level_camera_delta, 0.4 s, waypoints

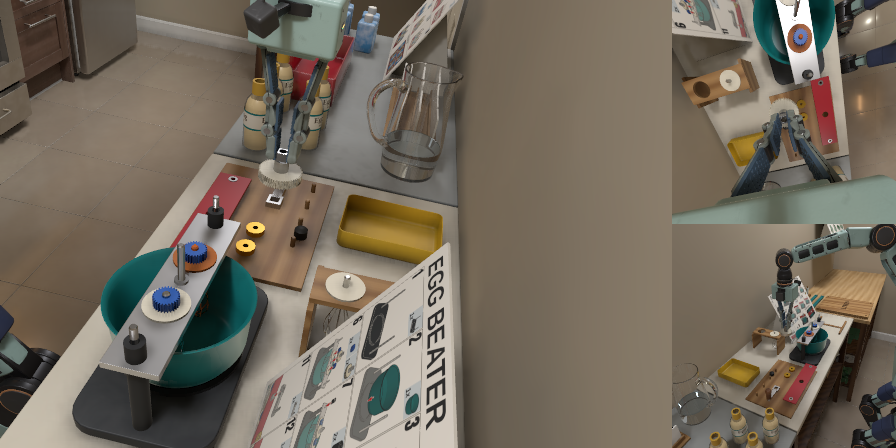R -14 328 599, -1 100 -1, -99 -1 17, 12. Base. Camera 1380, 9 59 80, 99 -15 0

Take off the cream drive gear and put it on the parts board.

R514581523501500499488
